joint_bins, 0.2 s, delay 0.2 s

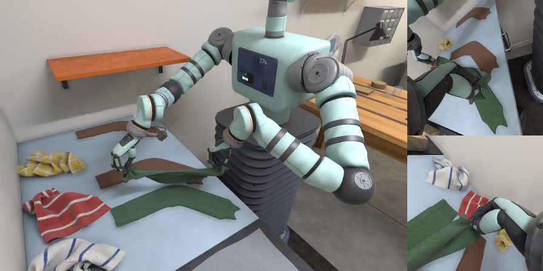R joints 60 12 -40 78 48 -102 83, 585 -4 921, 0 -1 -100, 100 1 0, 0, tips 10 41 101, 18 44 104, 3 48 105. L joints 32 51 -35 137 87 -102 47, 331 138 922, -10 14 -99, -57 81 17, 0, tips 15 -38 102, 17 -51 105, 3 -44 103. Torso joints 270. Base. Camera 727 594 1414, -49 -69 -53, -83 56 3

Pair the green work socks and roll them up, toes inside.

130 123 124 114 121 141 125 0 128 128 128 128 128 128 128 128 128 115 128 134 122 119 142 108 1 128 128 128 128 128 128 128 128 128 128 128 128 128
